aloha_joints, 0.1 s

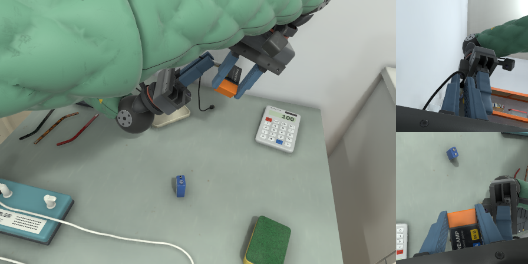R joints 79 16 -79 40 -87 105 -42, 993 -171 213, -40 11 -91, -84 36 41, 39. L joints 53 10 -79 64 -99 -65 148, 969 -114 238, 67 -24 71, -39 -92 6, 9. Torso joints 778. Camera 746 -542 533, 32 62 -72, 92 -38 9
[0.929, 0.182, -1.372, 1.108, -1.732, -1.141, 2.589, 0.08, 1.378, 0.283, -1.384, 0.705, -1.522, 1.836, -0.741, 0.36, 0.778]

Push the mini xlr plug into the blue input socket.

[0.925, 0.191, -1.362, 1.136, -1.698, -1.097, 2.557, 0.00, 1.378, 0.282, -1.384, 0.704, -1.522, 1.835, -0.741, 0.27, 0.778]
